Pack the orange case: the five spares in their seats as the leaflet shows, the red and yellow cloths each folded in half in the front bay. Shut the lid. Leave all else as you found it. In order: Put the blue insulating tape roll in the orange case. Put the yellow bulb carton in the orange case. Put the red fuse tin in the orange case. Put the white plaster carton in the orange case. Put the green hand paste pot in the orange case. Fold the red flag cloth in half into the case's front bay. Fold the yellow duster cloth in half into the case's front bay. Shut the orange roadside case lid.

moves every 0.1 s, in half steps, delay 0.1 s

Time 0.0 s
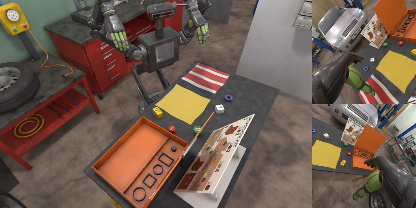C547 R446623480501600500548500412096t515488623i521606624m504606625r487607622l472604602e402630538 L548631501500600499451501587096t515512623i521394624m504394625r487393622l472396602e571619581

R502498502 L502500502
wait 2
R502500500e490498500 Le506490501
Re484494498 Le510484502
Re482492499 Le515480504
Re482492499 Le515478504
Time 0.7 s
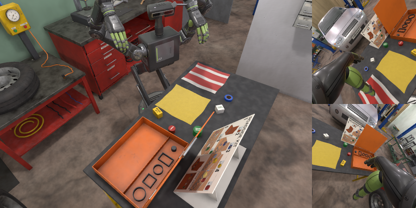C547 R446623480501600500548499412096t515488623i521606624m504606625r487607622l472604602e400629538 L547631502500600499451501587096t515512623i521394624m504394625r487393622l472396602e572617581

Re479492497 Le515474504
Re477490497 Le517472504
R500500502e477490497 Le519470503
Re475488496 Le519466503
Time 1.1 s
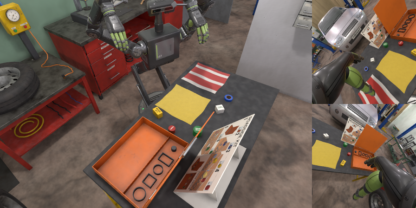C547 R447623480501600500548499412096t515488623i521606624m504606625r487607622l472604602e396627538 L547631501500600499451501587096t515512623i521394624m504394625r487393622l472396602e576612582

Re477488493 L504502501e519464503
R502498500e479488493 Le516464502
Re479490493 Le514466500
Re480490491 Le514466500
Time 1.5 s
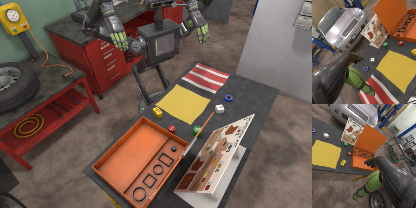C547 R446623480501600500548500412096t515488623i521606624m504606625r487607622l472604602e391624537 L548631501500600499451501587096t515512623i521394624m504394625r487393622l472396602e580605583

R500500502e480492491 Le512466498
R500498502e482492491 Le512466498
Re484492490 L502498502e512466498
Re484492490 Le510466497
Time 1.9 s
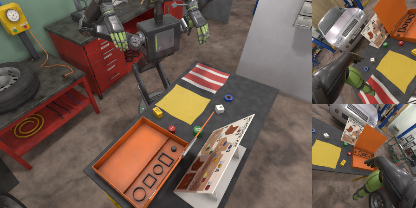C547 R446623480501600500548499412096t515488623i521606624m504606625r487607622l472604602e387622535 L548631501500600499451501587096t515512623i521394624m504394625r487393622l472396602e583597583

Re486494488 Le510466497
R500498500e488496488 L502498502e508470497
Re491498491 Le505476495
Re493498493 Le504480497
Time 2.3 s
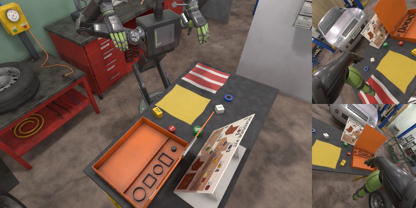C547 R447623480501600500548499412096t515488623i521606624m504606625r487607622l472604602e384621533 L548631501500600499451501587096t515512623i521394624m504394625r487393622l472396602e585590582

R503496504
Re497498494 Le500490498
R501496504 L501496504
hold
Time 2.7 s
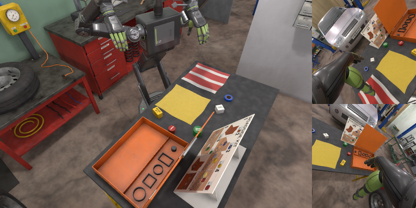C547 R447623480501600500548500413096t515488623i521606624m504606625r487607622l472604602e383621531 L548631501500600499451500587096t515512623i521394624m504394625r487393622l472396602e586588582

hold
hold
hold
L502498502
R502498502500502500500
